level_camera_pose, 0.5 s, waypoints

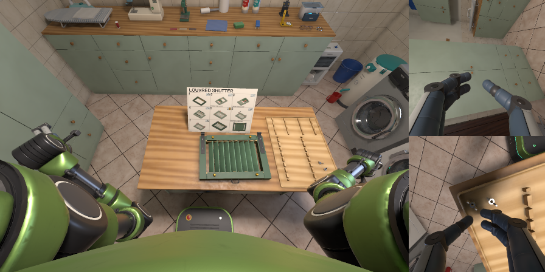R 768 870 234, -3 100 0, -97 -3 25, 12, tips 0 -15 145, 12 14 146, -12 14 146. L -583 508 303, -71 26 66, 16 96 -21, 20, tips 0 19 146, 12 -18 147, -12 -18 147. Base. Camera 931, 0 87 49, 100 0 0
R692717308497600500403497525012t500500500i500500500m500500500 L354627326429526566516596479020t500500500i500500500m500500500 B500500500

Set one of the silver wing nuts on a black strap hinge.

R692727308488597519404484523012
